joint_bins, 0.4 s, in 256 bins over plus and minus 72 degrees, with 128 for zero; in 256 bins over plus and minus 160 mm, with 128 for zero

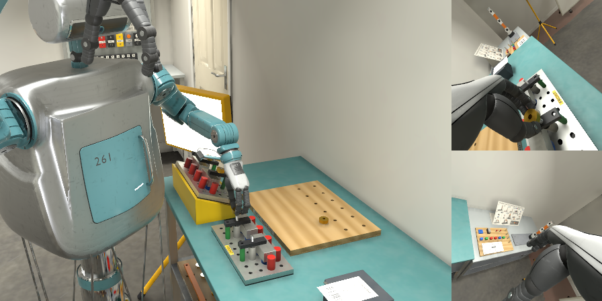R joints 126 40 -61 77 81 -115 34, 452 -281 661, 0 0 -100, 100 0 0, 96, tips 15 -12 123, 21 106 124, 4 106 125. L joints -41 50 16 138 49 -54 -3, 269 305 114, 0 0 -100, -87 50 0, 21, tips 15 -28 124, 24 -63 125, 6 -64 125. Torso joints 441. Base. Camera 896 -704 767, -51 78 -37, 84 54 -2

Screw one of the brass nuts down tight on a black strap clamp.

128 128 128 128 128 128 128 255 128 128 128 128 128 128 128 128 128 128 127 127 128 127 129 128 15 128 128 128 128 128 128 128 128 128 128 128 128 128
